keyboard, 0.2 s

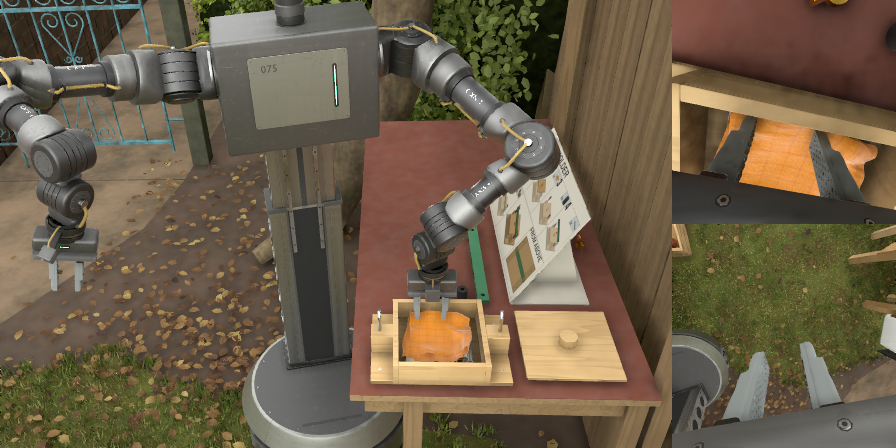R -569 835 975, -26 96 -5, -95 -27 -19, 31. L 164 1121 1145, 0 100 0, 100 0 -7, 50. Base. Camera 1968, -3 59 80, 100 5 0

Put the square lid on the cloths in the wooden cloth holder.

L> d1 w1
